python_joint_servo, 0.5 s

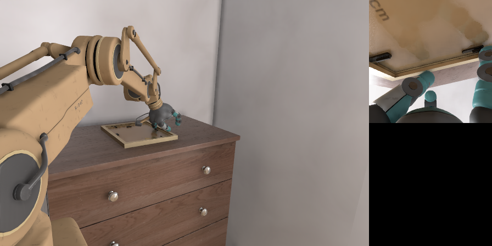R joints -49 72 107 -23 67 7, 646 596 37, 53 7 -84, 56 72 41, 68, tips 0 -4 116, 72 42 118, -40 23 120. Torso joints 163. Camera 72 -307 340, 57 78 -25, 81 -58 5
arm.servo_j([-0.860, 1.260, 1.872, -0.402, 1.162, 0.125])
arm.gripper.move(0.068)
arm.move_thumb(0.000, -0.004, 0.116)
arm.move_index(0.072, 0.042, 0.118)
arm.move_middle(-0.040, 0.023, 0.120)
torso.move(0.163)

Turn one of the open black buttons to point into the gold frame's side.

arm.servo_j([-0.858, 1.265, 1.877, -0.388, 1.156, 0.084])
arm.gripper.move(0.072)
arm.move_thumb(0.000, -0.017, 0.123)
arm.move_index(0.067, 0.038, 0.121)
